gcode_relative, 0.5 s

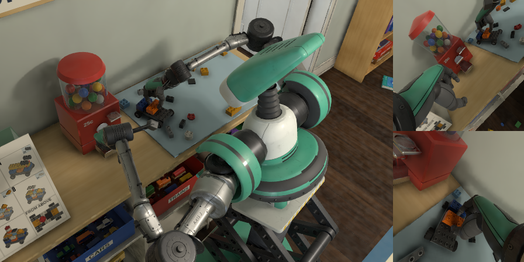R 553 20 72, 0 0 -100, 98 18 0, 15, tips 15 25 124, 16 66 125, 6 45 63, -10 42 56, -22 42 51. L 393 335 179, 0 -1 -100, -92 38 0, 29, tips 15 -17 124, 15 -77 126, 6 -44 74, -10 -40 66, -22 -39 59. Base. Camera -280 829 1140, 42 -55 -72, -75 -66 6

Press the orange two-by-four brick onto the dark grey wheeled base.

T1 G91 G1 X0.5 Y-0.3 Z-5.8 A-0.1 B0.0 C-0.4 S0.0
T2 G91 G1 X0.0 Y0.0 Z0.0 A0.0 B0.0 C0.0 S28.6
